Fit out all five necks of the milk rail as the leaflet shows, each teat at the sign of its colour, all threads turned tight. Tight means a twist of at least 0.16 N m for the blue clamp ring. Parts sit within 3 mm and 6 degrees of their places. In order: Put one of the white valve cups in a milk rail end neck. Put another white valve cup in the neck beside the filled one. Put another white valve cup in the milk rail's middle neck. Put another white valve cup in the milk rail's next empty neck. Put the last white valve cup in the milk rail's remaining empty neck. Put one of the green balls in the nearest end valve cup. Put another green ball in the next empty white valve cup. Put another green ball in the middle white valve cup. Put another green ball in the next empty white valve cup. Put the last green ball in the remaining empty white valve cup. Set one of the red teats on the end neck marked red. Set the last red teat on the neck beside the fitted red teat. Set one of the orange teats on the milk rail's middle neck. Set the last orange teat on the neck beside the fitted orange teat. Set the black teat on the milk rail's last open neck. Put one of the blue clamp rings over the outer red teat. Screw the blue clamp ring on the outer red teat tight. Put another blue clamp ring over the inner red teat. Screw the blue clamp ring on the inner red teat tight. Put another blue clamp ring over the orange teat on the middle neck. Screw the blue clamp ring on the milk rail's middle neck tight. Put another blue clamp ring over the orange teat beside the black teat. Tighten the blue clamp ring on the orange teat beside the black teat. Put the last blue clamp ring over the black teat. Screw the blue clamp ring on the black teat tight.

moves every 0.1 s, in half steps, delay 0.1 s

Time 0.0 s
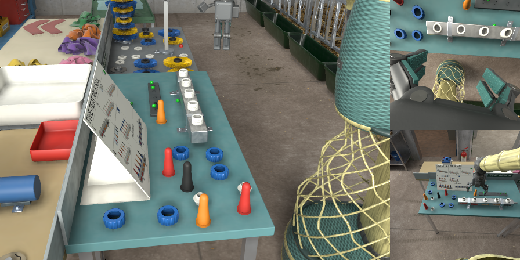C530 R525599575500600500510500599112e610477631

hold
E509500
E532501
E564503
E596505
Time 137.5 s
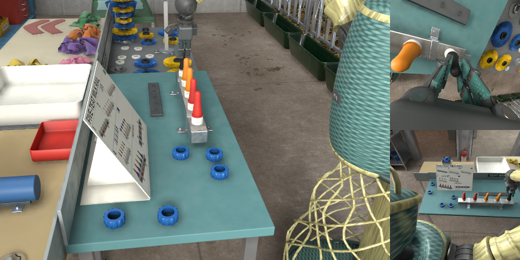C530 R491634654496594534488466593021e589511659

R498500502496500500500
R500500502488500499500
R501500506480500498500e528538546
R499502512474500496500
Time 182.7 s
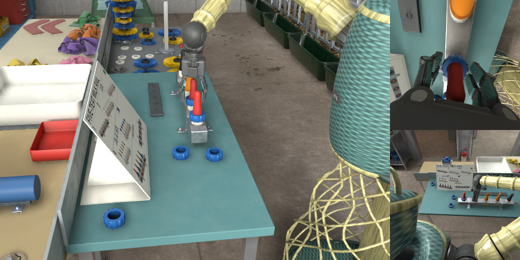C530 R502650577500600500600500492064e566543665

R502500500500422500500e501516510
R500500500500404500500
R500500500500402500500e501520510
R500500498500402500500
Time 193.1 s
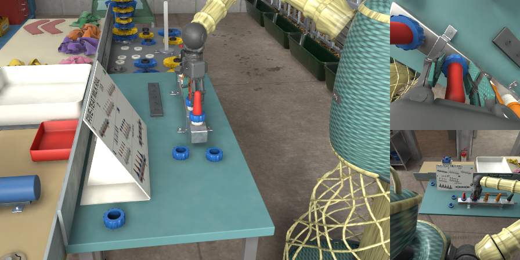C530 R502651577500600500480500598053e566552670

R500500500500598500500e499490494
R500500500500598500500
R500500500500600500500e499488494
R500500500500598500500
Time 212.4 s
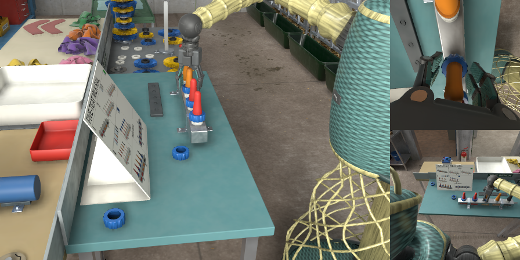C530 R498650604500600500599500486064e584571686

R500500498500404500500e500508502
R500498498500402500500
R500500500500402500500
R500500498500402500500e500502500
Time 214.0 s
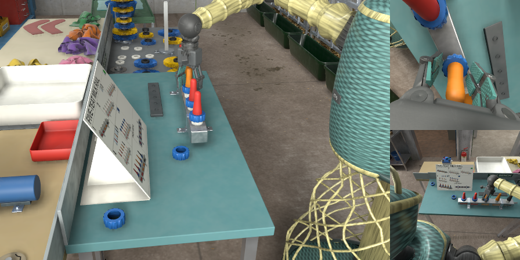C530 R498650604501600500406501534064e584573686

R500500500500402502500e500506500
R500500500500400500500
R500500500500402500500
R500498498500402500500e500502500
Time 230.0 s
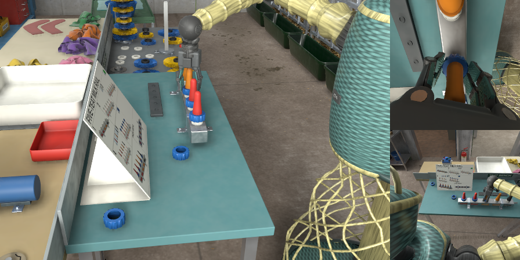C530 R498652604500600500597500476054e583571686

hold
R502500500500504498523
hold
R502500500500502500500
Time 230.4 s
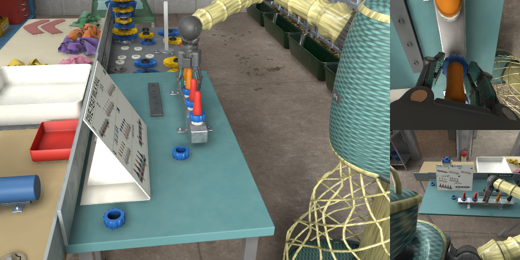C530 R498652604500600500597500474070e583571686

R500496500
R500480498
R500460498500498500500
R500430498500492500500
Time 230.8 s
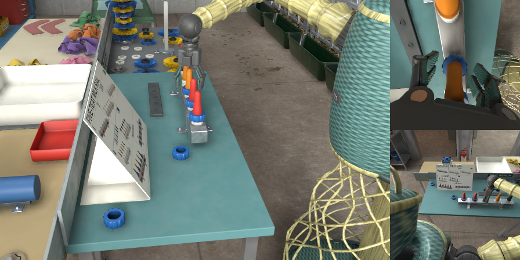C530 R498647604500600500597500475078e584570686

R500404496500484500500e508478499
R500400482500472500500e497474492
R498416462500460500500e480468482
R493432426502448500500e455460466
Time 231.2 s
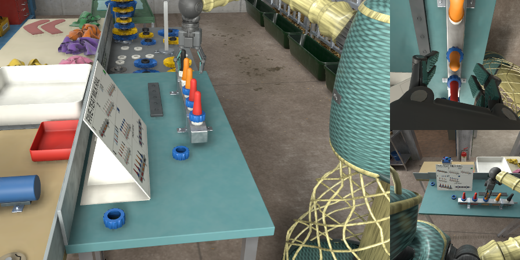C530 R498627600499600499600501495077e584564684

R490450396502440498500e431456450
R489464379500434498500e420460441
R491474376500432500500e420466435
R493484378498434500500e421472431
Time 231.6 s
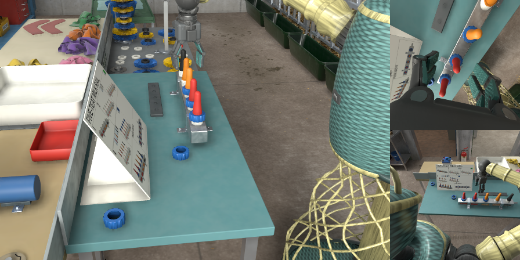C530 R496618576500600501590500543077e567555672

R490490374498432500500e419478425
R490498374498432500500e418484419
R491510376498434500500e422494419
R491528382498434500500e424506419
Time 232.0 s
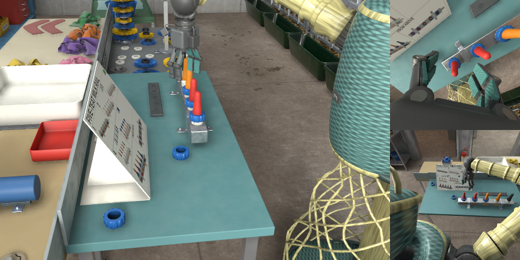C530 R494618548500600500557499582077e549551654

R492548390498432500500e429518422
R493572406498432500500e435534430
R495590422498434502500e442550439
R497604442498438502500e454558456
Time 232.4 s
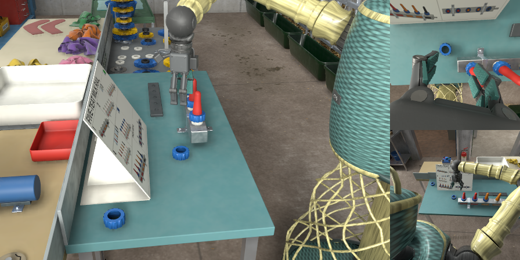C530 R492633527500600501508499600077e534558638

R496612460498444500500e463560465
R498606476498454500500e474558480
R499592490498466502500e483550488
R500568498500480502500e489538495
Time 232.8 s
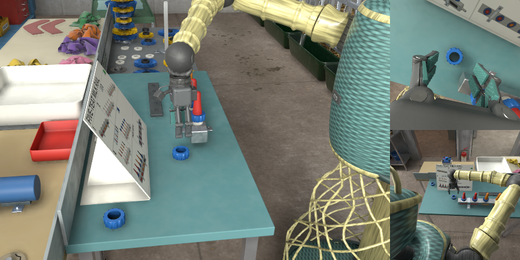C530 R492657520501600500470500595077e528570631

R500542500500490502500
R500522500
R502510500
hold
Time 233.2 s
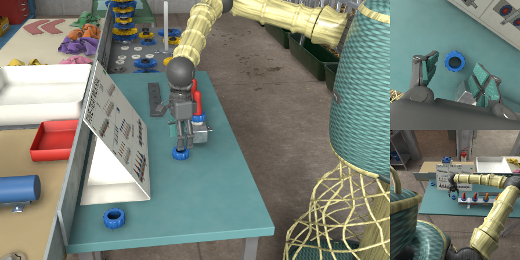C530 R492661520500600500467500595078e527573631

hold
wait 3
R500512500
R500526498
R500536498
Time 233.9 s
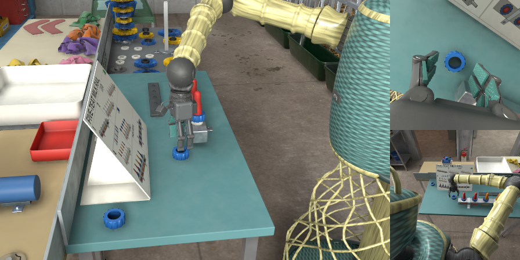C530 R492663520500600500468500595077e526574630

R500536498e496524498
R502526500
R502516500500500500472
R500506500
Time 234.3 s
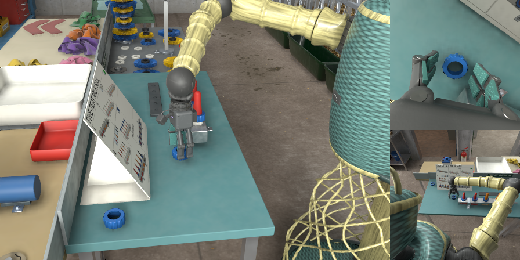C530 R492670520500600500468500595078e526577630

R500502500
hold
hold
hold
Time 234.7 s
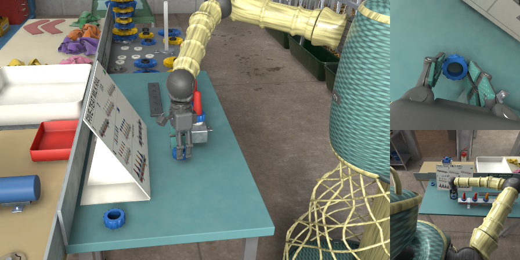C530 R492671520500600500468500595054e526577630

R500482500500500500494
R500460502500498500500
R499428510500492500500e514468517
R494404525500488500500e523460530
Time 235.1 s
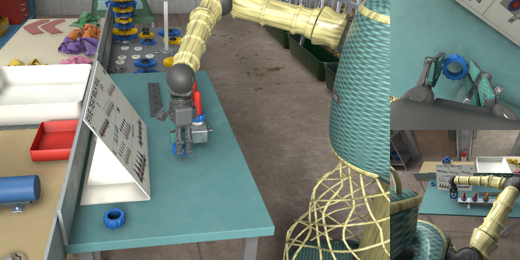C530 R492662521499600500465500594054e527573632

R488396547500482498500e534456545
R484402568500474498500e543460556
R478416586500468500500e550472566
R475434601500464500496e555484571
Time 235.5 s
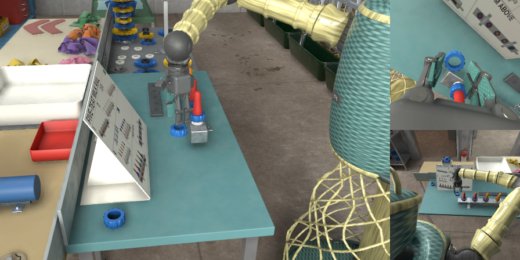C530 R488640536500600500448500585048e537564644

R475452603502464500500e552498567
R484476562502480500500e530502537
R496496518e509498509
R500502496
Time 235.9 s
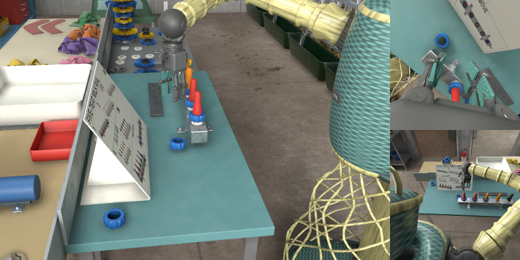C530 R485634550500600499435500576049e544564654

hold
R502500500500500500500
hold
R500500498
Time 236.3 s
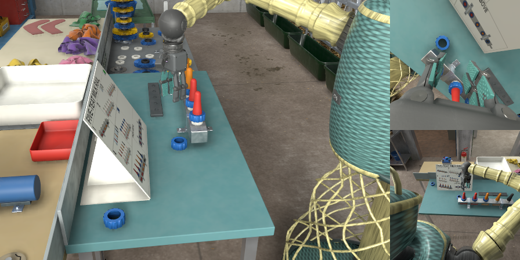C530 R485634550500600500435500576049e544564654

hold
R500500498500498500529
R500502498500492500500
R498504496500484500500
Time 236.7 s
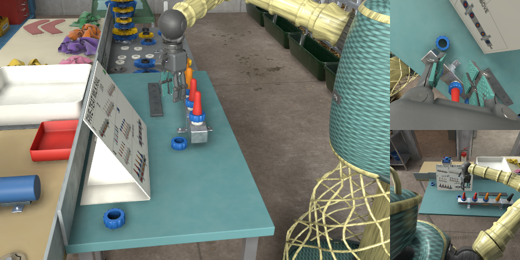C530 R485634549500600500433500574061e544564653

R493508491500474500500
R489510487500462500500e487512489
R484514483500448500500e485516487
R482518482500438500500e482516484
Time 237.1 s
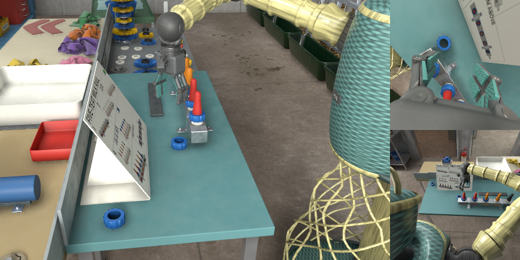C530 R482637546500600500411500546078e541566651

R480522478500428500500e478518476
R479522474500424502500e478518476
R481524474500424502500e478520476
R486524475500422500500e482518482
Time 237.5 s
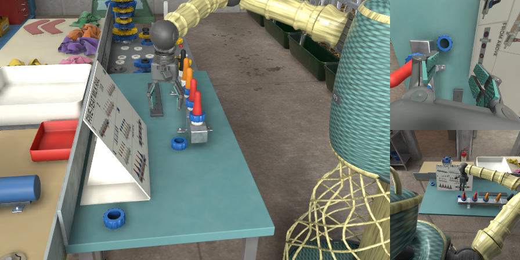C530 R478642542500600500400500497078e537570646

R494528478500422500500e484520483
R500526482500424500500e489518489
R511524485500424500500e493516495
R519526488500422500500e498518502
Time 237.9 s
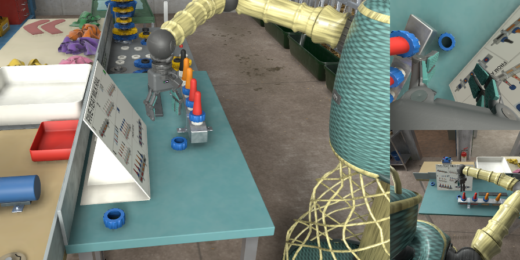C530 R478648538501600500419501441078e534574643

R525526490498422502500e500518504
R530524493498422500500e503512506
R532524495500424500500e503512506
R530522495500426500500e503514506
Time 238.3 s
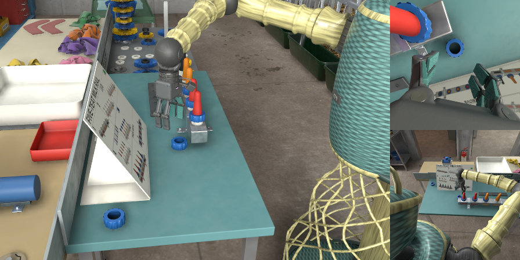C530 R484653536500600500466500406078e534577644

R526522496500428500500e503518508
R520520498500436500500e503512506
R516518499500448500500e503508506
R512516499500462500500e500508500
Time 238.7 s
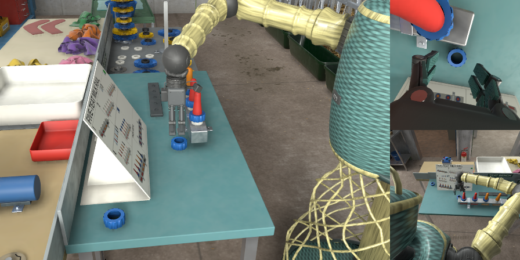C530 R489658535500600500518500402078e534580645

R508514497500474500500e500506502
R506512497500484500500e500506502
R504506500e500504500
R502504500
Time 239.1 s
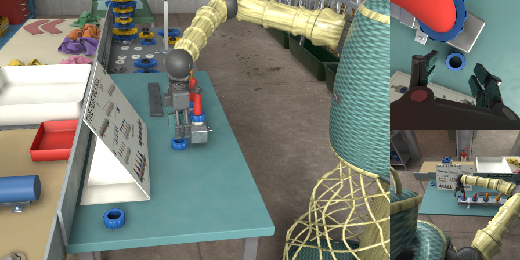C530 R490661535500600500528500404078e534581645

hold
hold
hold
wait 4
R500512498
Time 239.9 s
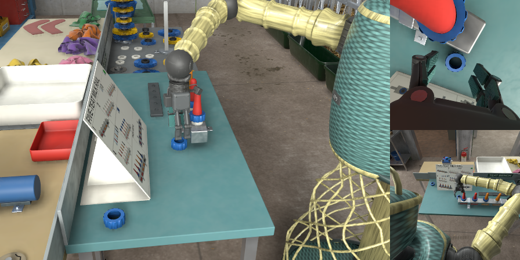C530 R490661535499600500528500404078e534582645

R500526496500498498500
R500536496
R500538498500500500500e496520496
R500530500e498524500
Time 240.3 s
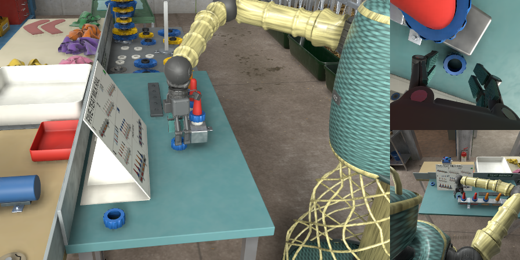C530 R490668535500600500529500404078e533585644

R500516500500500500471e500512502
R500506500
R500502498500502500500
hold
